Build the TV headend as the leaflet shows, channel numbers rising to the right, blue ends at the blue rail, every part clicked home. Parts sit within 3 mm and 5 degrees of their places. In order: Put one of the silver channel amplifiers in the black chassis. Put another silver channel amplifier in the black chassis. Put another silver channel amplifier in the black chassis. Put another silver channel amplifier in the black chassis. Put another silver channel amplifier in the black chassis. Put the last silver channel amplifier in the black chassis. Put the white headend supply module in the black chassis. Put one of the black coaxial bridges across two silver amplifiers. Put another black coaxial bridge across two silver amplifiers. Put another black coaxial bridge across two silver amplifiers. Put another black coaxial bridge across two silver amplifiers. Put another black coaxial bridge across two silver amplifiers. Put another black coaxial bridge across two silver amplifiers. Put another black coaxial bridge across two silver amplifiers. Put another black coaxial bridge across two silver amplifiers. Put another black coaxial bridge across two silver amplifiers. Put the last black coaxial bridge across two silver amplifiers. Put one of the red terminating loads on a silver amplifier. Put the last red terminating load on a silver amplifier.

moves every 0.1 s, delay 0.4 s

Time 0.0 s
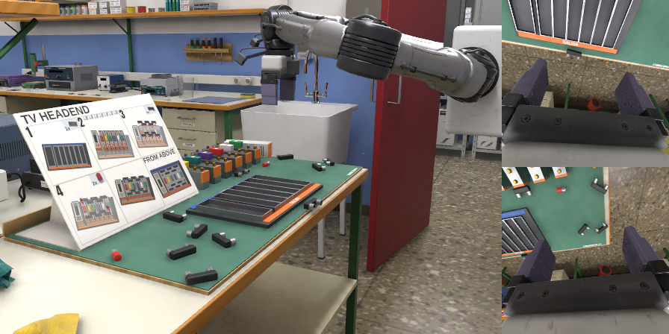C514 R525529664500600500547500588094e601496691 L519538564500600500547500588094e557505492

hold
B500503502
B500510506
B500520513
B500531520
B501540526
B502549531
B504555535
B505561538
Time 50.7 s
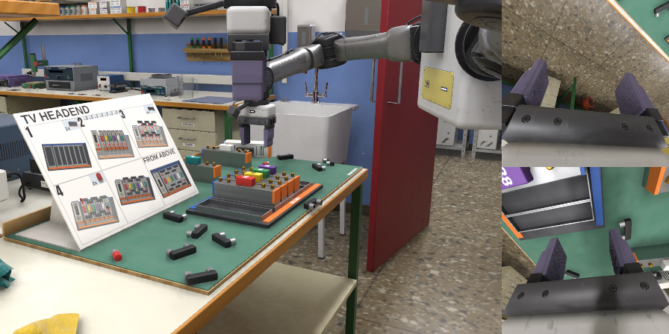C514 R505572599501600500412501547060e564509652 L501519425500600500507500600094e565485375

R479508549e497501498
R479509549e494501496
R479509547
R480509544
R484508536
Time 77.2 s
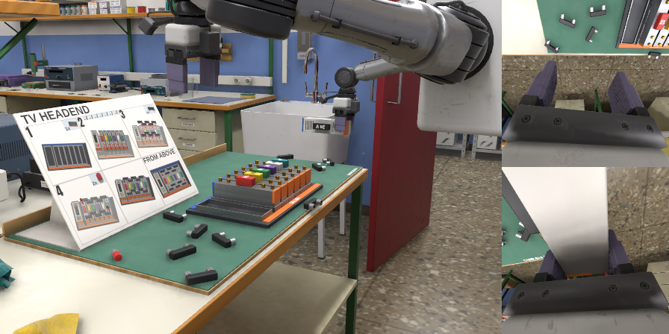C514 R583578684496600491557510581050e654509651 L477522486496599512562493578072e502486403

R481486451492495505500 L525511547511514505500e486503528
R481486451492494506500 L525511547510515504500e486504531
R480486450492494506500 L525511547510515504500e487503534
R480487450492495505500 L525510547511514504500
R481487450492495505500 L525510546511514505500
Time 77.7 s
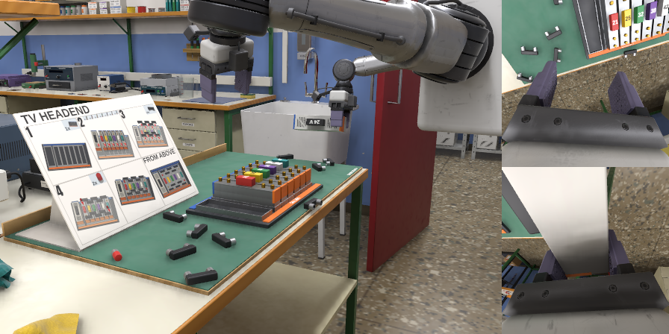C514 R574571657491597476548526584050e656508650 L490528511493595531580487558072e495486415

R481487450492494506500 L526511547511514505500
R480487450492494506500e481500503 L526511547510514504500
R480488450492495505500e478501503 L525510547510514504500
R480488451492495505500e475503502 L524510547511514505500
R481489451491495505500e475504502 L525511546511515505500
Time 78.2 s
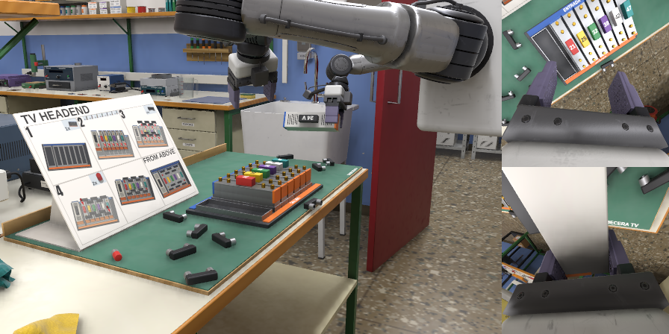C514 R565564630488591460537541583050e651509651 L503534536497587550594486532072e488488433

R480490452492495506500 L525511546511515505500
R481491456493495506500 L525512546510514504500e502516542
R485493466494496504500 L524512545510513504500
R490495479496498503500 L522513543509512504500
R495497491 L517513535507509503500
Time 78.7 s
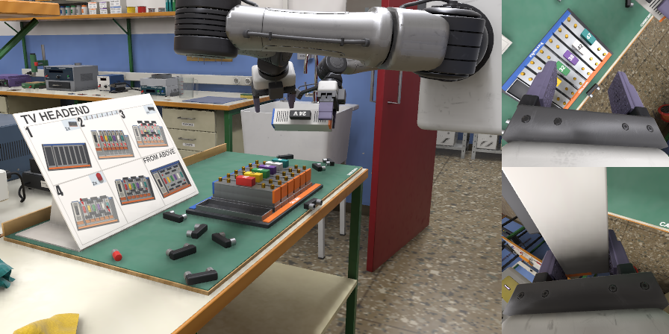C514 R556559606486584447526555580050e639510652 L516539558504577563599490506072e485495455

L511513527505505502500
L504511517502502501500
L501507509
hold
R500499501500499502500 L500501501
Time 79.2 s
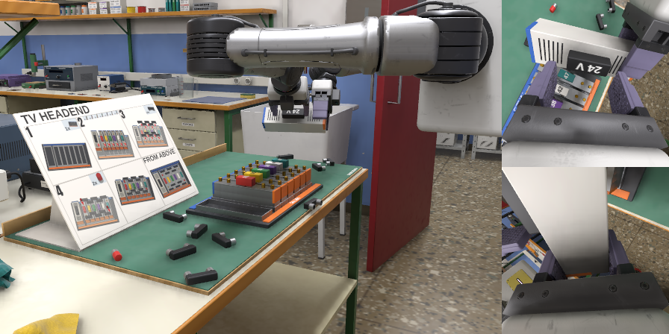C514 R549556587486577438518564575050e628512652 L529547583516566574598498480072e487505476

hold
hold
R499498501
hold
R499498501
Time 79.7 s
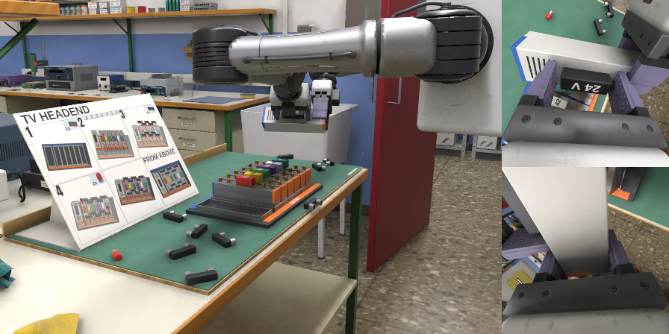C514 R549556587486577438517564575050e628513652 L530550588517565574597500478072e488508481

R498498501
hold
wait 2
L499499500500500500477
L498498501
hold
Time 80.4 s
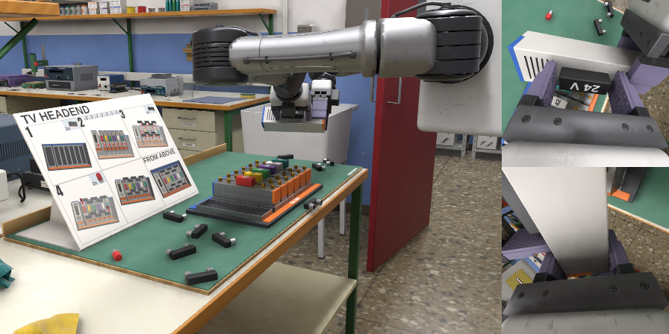C514 R548556588486577437517564575050e628513652 L531550588517565574598500478072e488508481

hold
hold
hold
hold
hold
hold
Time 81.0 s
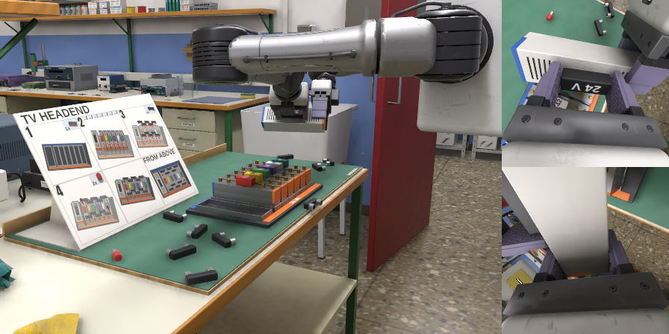C514 R548556588486577437517564575050e628513652 L530549588517565574597500478060e488507481

R500500500499500500512
hold
L500499500501500501500
hold
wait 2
R500499501
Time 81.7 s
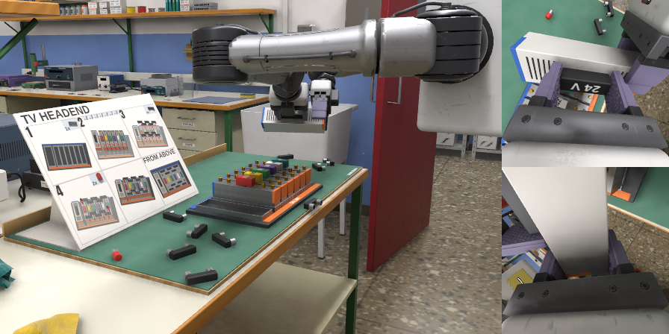C514 R548556588486576437517565574050e628513652 L530550588518565574597499478060e488507481

R501496503 L499499499
R502492507 L499501498
R502485513 L496503493499501500500
R503481520501500500500 L493504487497501501500
R501485528503498500500 L485502475493502502500e494479481
R499494534505495500500 L478499464490504504500
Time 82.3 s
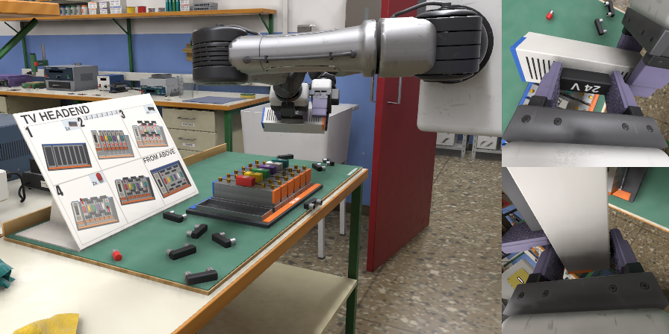C514 R548555588486576437517565574062e628512652 L530550588517565574598500478060e488508481

R495503541508493501500 L472496457487505505500
R493511546510491501500 L470497455485505505500
R492516548511490501500 L471499458485505505500
R492520546511490501500e490498500 L471502461485505505500
R491523543511490501500e488499500 L471505462484505505500
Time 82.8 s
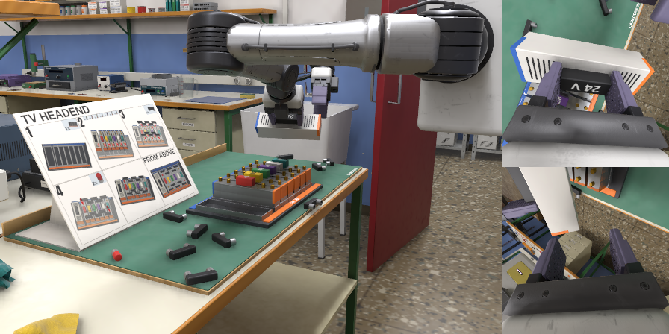C514 R549549598487578439515563577062e633509653 L526552580517571568597500475060e486500473

R490525542512490501500 L471508462484505505500e501488483
R489527541512491501500 L472510462484505505500
R489527541511491501500 L471511463485505506500
R490529540511490501500 L472518465484504505500
R490528540512490501500 L475522467484504505500
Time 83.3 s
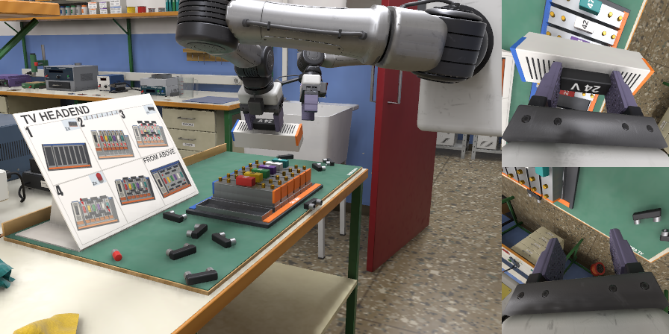C514 R545557625495588454498546589062e628509653 L509553555515590541594500465060e485491459

R489528540512490501500 L480527473485505505500e499504502
R489529540511490501500 L485530480487504505500e499505509
R489529540511490501500 L491529488491503503500e499508511
R490530539512491501500 L496524495495502501500
R490530536512491502500 L498518498
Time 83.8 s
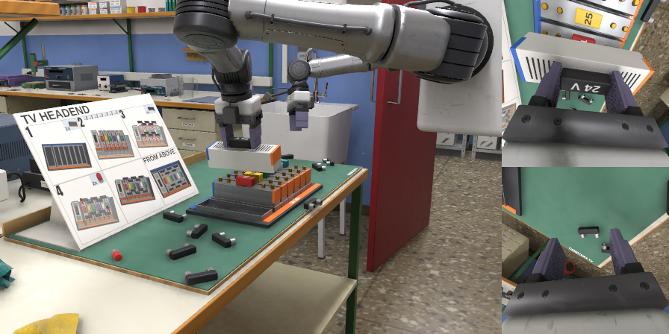C514 R539572647500596472481528594062e619512651 L496561536509599512590497457060e485489453

R491529533511491502500 L499516499
R493523524508493501500 L499511500
R495516514505496501500 L500506500
R497508506503498500500
L500499500
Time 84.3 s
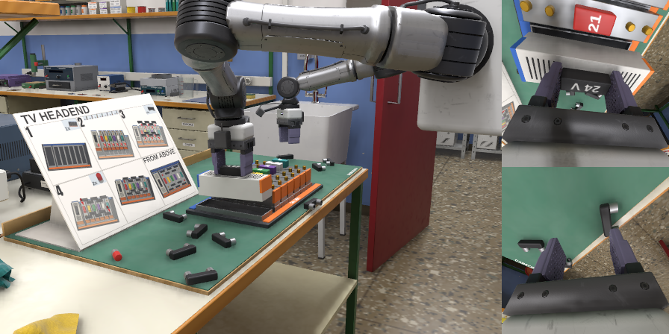C514 R534585665501599489466510593062e608518648 L491575530505600498588495453060e485494457

R499500500
hold
hold
hold
R500500500 L499497501
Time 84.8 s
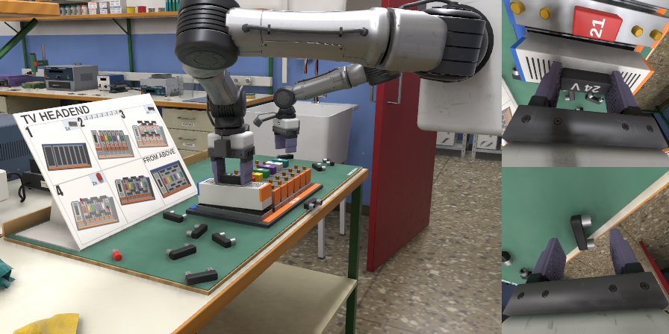C514 R532594674501600500457501590062e603521646 L491580530505600498588495453060e485497458

L499496501
hold
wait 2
R500501500500500501477 L500503499
R499502499 L499507499
R499502499 L498506500
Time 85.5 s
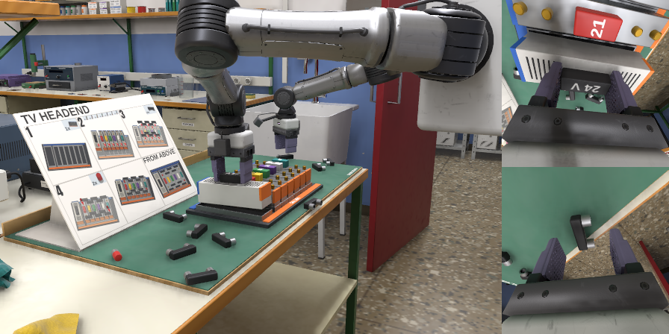C514 R532594674501600500457500590062e603521646 L491579530505600498588495453060e485497458

R499502499 L497503501500500501500
R499502499 L498502501501500503500
R499503499 L501504500502500504500
R498505499 L501507499502500503500
R498507500 L500509499501500502500e500500501
R500511500 L500510499
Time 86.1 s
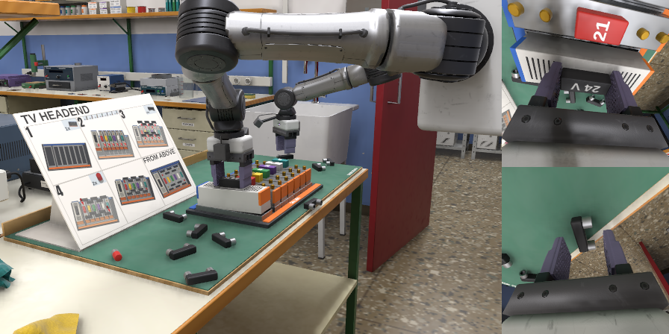C514 R532595674500600500457500590046e603522646 L491582530505600498588495453060e484498458

R501513500 L500515499
R500509500 L500516499
L499514499
L499506499
L499498499
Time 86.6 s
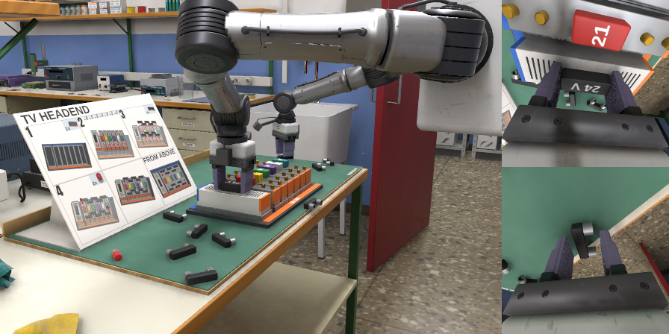C514 R531598674500600500457500590039e602524645 L491585530500600500588500453060e484498459

L499496499
hold
hold
hold
hold
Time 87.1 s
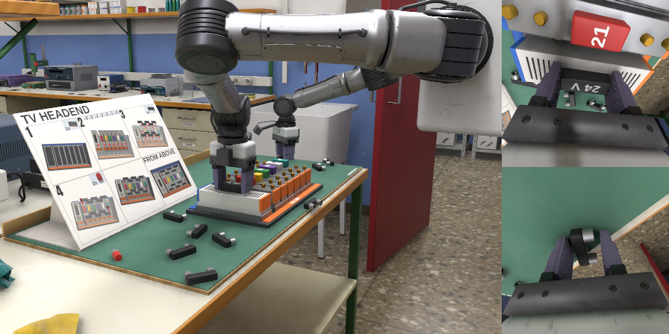C514 R531601674500600500457500590039e602525644 L491585530500600500588500453060e484499459

hold
hold
R499501499
hold
hold
hold
L499500499500500500500
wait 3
R500500499 L500500500
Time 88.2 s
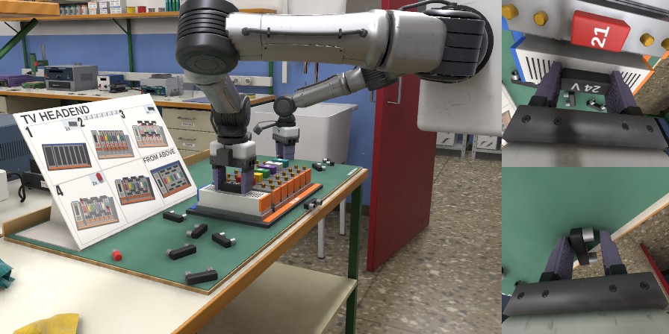C514 R531601674500600500457500590039e602525644 L491585530500600500588500453060e484499459

hold
hold
hold
R500500500500500500476 L500500500500500500515
hold
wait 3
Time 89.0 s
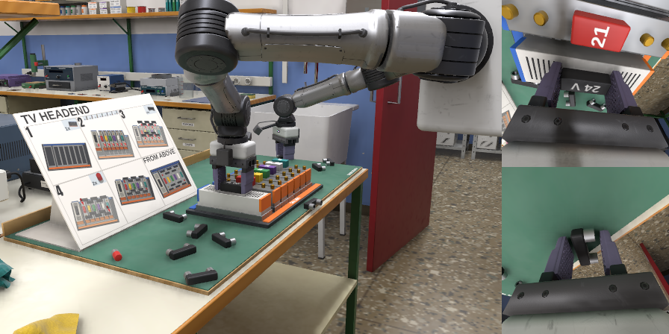C514 R531601673500600500457500590039e602525644 L491585530500600500588500453060e484499459

hold
R500499500 L500498500
R499495499 L500493500
R499489496498501500500 L502487503502499500500
R498481486495502499500 L506483510504497500500
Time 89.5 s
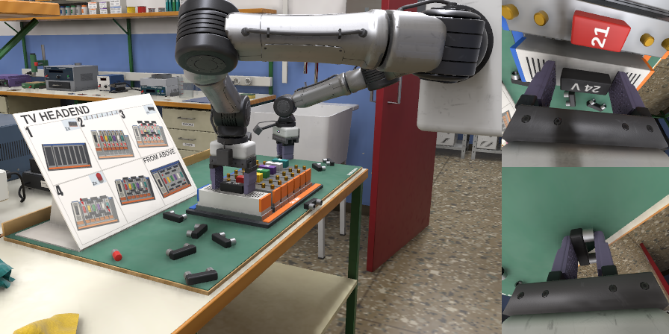C514 R531601673500600500457500590025e602525644 L491585530500600500588500453075e484499459

R498475474491503498500 L511481518506495499500
R496473464488505497500 L515482525509493498500
R496473456486506497500 L518483529510493497500e501495510
R495475452485506496500 L519484530510493497500
R495476451485507496500e501494501 L518484531511492497500
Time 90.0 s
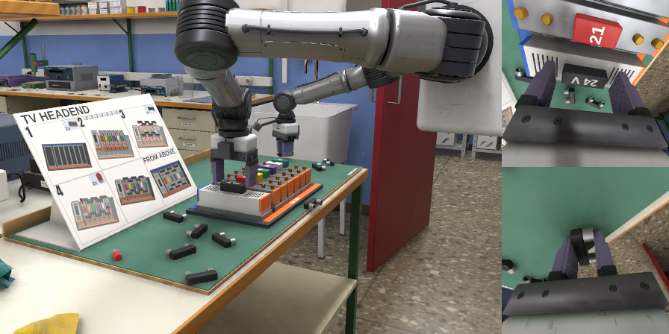C514 R531596671500600497458503591025e603523645 L492580531500600503589501455075e485497458

R494477450485507496500e499495500 L518485531511492497500
R494478450485506497500e500498500 L518485530511492497500
R495479449485506497500e499500500 L519484531511492497500
R495480450485506496500e498501499 L519485530511492498500
R494479449485507496500e498500499 L518484531511493498500
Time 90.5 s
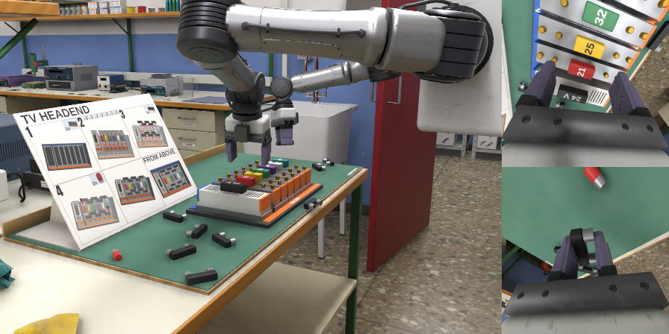C514 R529583648505596473469527591025e605519647 L501571547503598521595504468075e485495463

R494480449485507497500 L517485531511493497500
R494481449485506497500 L517486531511492497500
R494482449485506497500 L518486532511492497500
R494484451485506497500 L518487532511492498500
R495487455487506497500e496506497 L517488531511492498500
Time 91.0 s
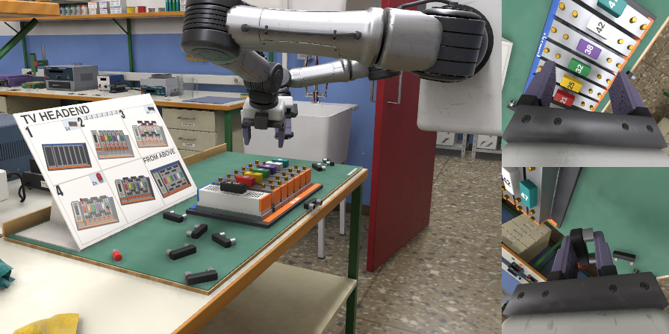C514 R526571621506585448483552583025e604519647 L511562563503592540598505483075e486495471

R497492466490504498500 L514493530510493498500
R498495479494502499500 L511499526508495498500
R499498491497501499500 L507504521505497499500e505510516
L502508514
L500508508501500500500
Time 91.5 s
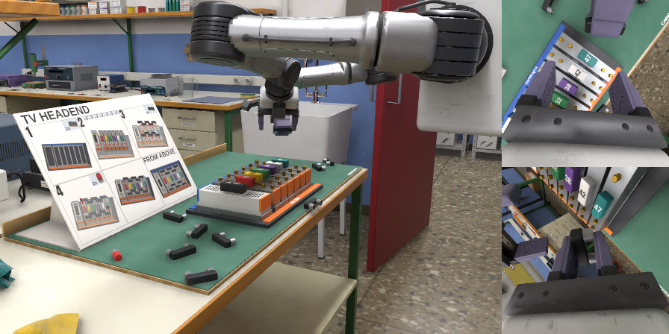C514 R524563597504570429494571570025e602522645 L519556579500583556600502497075e488498481

L500506504
hold
hold
R500500500
hold
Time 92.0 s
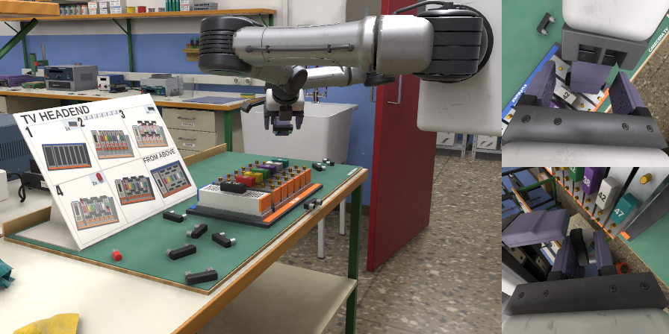C514 R523561589503564423498577564025e601523644 L523557591497577564600500504075e490504489

hold
R501500500 L500502500
hold
L500501500
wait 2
L501499499500500500469
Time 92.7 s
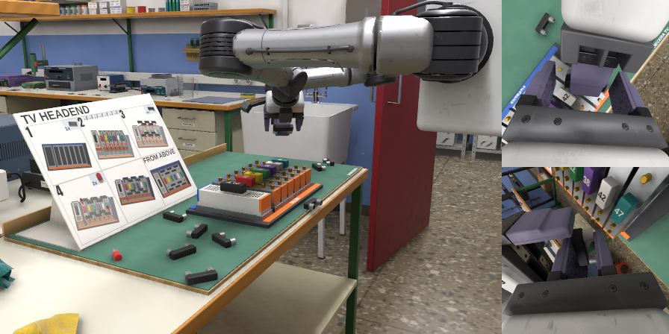C514 R524561589503564423497577564025e601523644 L523558591498577564600500504075e490505489

L502499499
hold
hold
hold
hold
hold
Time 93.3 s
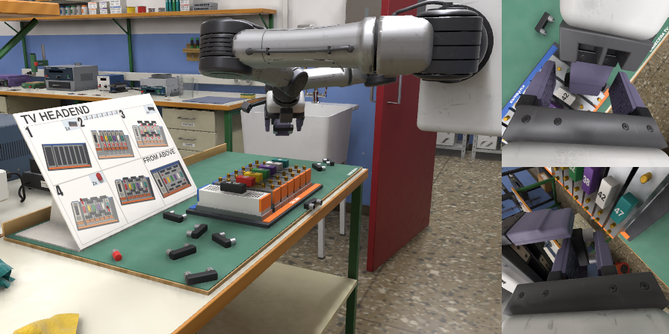C514 R524561589503564423498577564025e601523644 L524558591498576564600500504075e490505489

hold
hold
hold
R500500500500500500514
hold
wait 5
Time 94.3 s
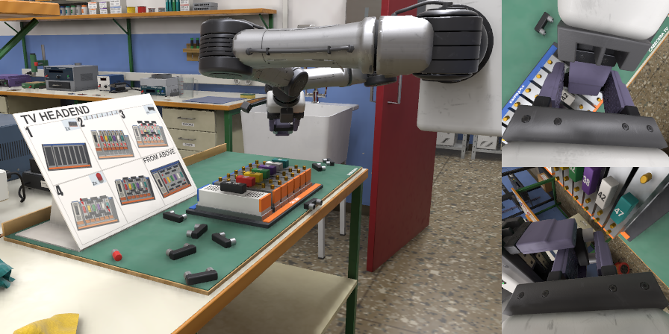C514 R524561589503564423498577564025e601523644 L524558591498576564600500503054e490505489

hold
R500498503 L500501499
R500495506 L500502498
R501492512500499501500 L500503496500499500500
R503490518501497502500 L500505494499498499500
R507492522503494503500 L498506494497496498500
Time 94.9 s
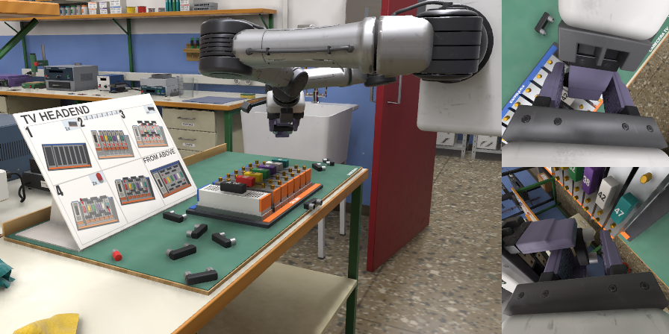C514 R524561589503564423498577564039e601523644 L524558591498576564600500504054e490505489

R512499524505489505500 L495507494496494497500
R515507524506486506500 L493507494494491497500
R517511523506484507500e508497503 L491506495493489496500
R518513523507484508500e509495504 L491505496493489496500
R518512523507484508500 L490505497493489496500
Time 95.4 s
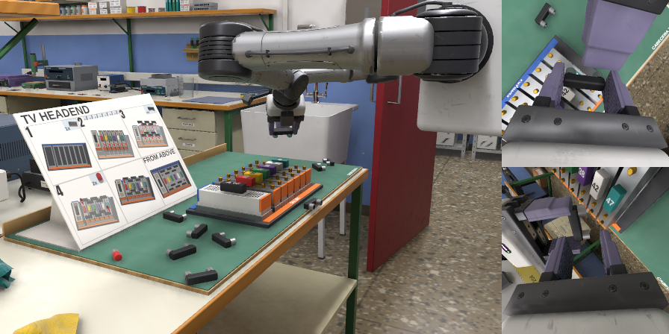C514 R526557598506567426490574566039e603521646 L523560588496578562600498508054e490506488

R518513523507483507500 L491506497493489496500
R518513522507483507500 L491505497493489496500
R517514522507484508500 L490505497493488496500e502497505
R517513522507484508500 L490505497493488496500e502496505
R517513523508484508500 L490506497493489496500
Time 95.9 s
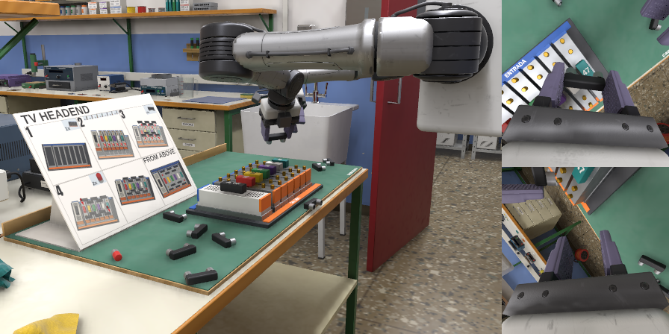C514 R535563610516576437460563567039e608520648 L518564586491586551596493528054e490506489

R517514522508484508500 L491506497493489496500
R517514522507484507500 L491505497493489495500
R517514523507483507500 L491505497493489495500
R516513523507484508500 L491505497493489496500
R517514522507484508500 L492505497493489496500
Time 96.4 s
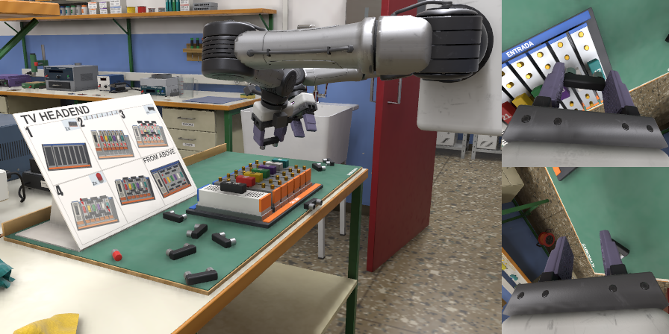C514 R544570623520587454433546558039e615519649 L513567584489592537587491549054e491506491

R517515522507484508500 L492506497493489496500
R516514522507484508500 L491506497493489496500
R515514522507484508500 L491506497493489496500
R516515521507483507500 L492506498493488496500
R516516521507484507500 L493506498493488496500
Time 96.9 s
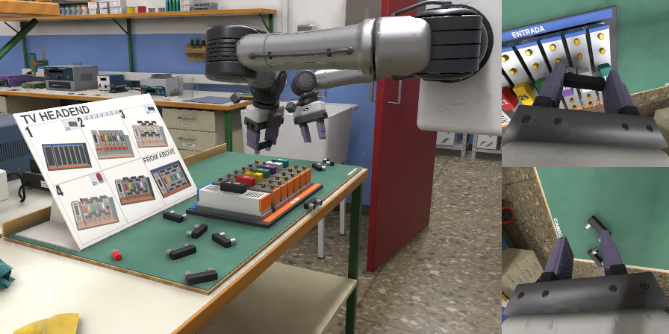C514 R553578635518594472412529538039e624519651 L508570582491597523574491567054e493507494

R515516521507484508500e520497500 L494507498493489496500
R514517520507484508500e519496500 L494508497493490496500
R512517518507485508500 L496509498494491497500
R509515514506487506500 L497508499496494498500e503502505
R506511509504491504500 L499506499498496499500
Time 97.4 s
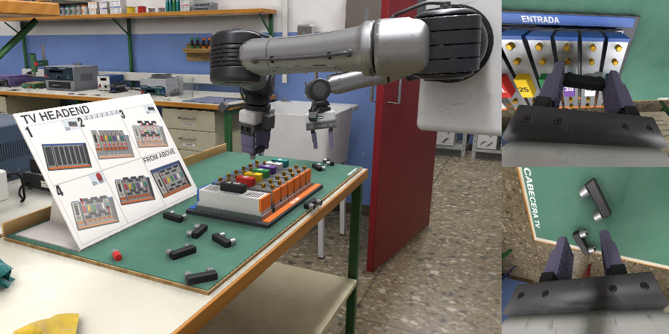C514 R561586647511599488401512512039e634519651 L504573581495600508557496582054e494509498

R503506505502495503500 L499504500
hold
R500501500
hold
hold
